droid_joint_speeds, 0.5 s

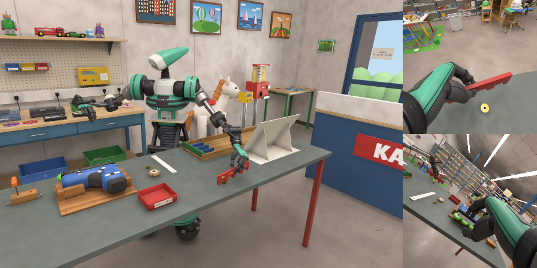R joints -18 54 38 105 123 -71 -63, 401 -370 243, 35 47 -81, 47 66 59, 33, tips 15 23 124, 24 71 125, 6 71 125, -10 40 66, -21 39 60. L joints 34 41 2 61 34 -53 44, 616 554 94, 40 -31 -86, -60 -80 1, 7, tips 16 -35 124, 24 -57 125, 6 -57 126, -10 -40 59, -21 -39 54. Torso joints 339. Base. Camera 1808 579 697, -93 -16 -33, -17 98 2

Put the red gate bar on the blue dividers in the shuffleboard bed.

[0.00, 0.00, 0.00, 0.00, 0.00, 0.00, 0.00, 0.65, 0.000, 0.000, 0.000, 0.000, 0.000, 0.000, 0.000, 0.000, 0.000, 0.000, 0.000, 0.000, 0.000, 0.000, 0.000, -0.48, -0.07, 0.15, 0.94, -0.78, -0.65, 1.14, 1.00, 0.000, 0.000, 0.000, 0.000, 0.000, 0.000, 0.000, 0.000, 0.000, 0.000, 0.000, 0.000, -0.001, -0.002, -0.001, 0.000, 0.000, 0.000, 0.000]
